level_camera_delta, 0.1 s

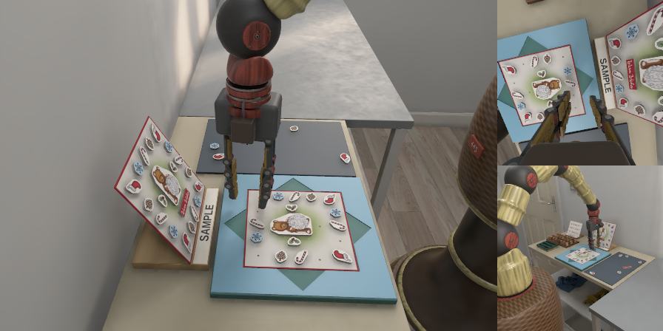R 2 432 473, 0 100 -1, -98 1 21, 41. Camera 495, 0 63 78, 100 0 0

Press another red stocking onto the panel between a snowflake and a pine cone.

R482499547500492500504
